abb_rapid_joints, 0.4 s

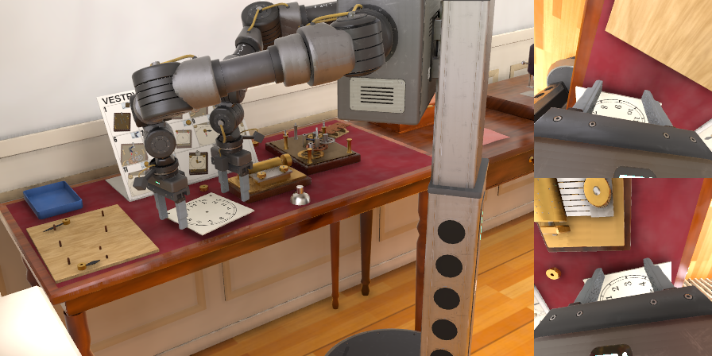R joints 86 -19 -120 75 -63 4 120, 438 83 42, -1 -3 -100, -91 41 0, 70. L joints 81 34 -107 90 -67 -4 31, 520 267 42, -3 -5 -100, 91 -41 0, 70. Torso joints 769. Base. Camera -242 1477 738, 36 -85 -39, -93 -37 -5
T_ROB_R: MoveAbsJ [86.4,-18.5,-119.8,75.5,-63.2,4.5,120.1], vmax, fine, tool0;
T_ROB_R: g_MoveTo 70.1;
T_ROB_L: MoveAbsJ [81.5,34.5,-107.1,90.4,-66.7,-4.5,31.2], vmax, fine, tool0;
T_ROB_L: g_MoveTo 70.0;
Set_torso [769.1];
Set_base [0.0,0.0,0.0];

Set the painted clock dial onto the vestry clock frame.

T_ROB_R: MoveAbsJ [82.7,-18.7,-119.9,72.3,-63.5,2.3,117.1], vmax, fine, tool0;
T_ROB_L: MoveAbsJ [79.0,33.5,-107.6,89.4,-64.4,-6.6,30.9], vmax, fine, tool0;
Set_torso [766.4];
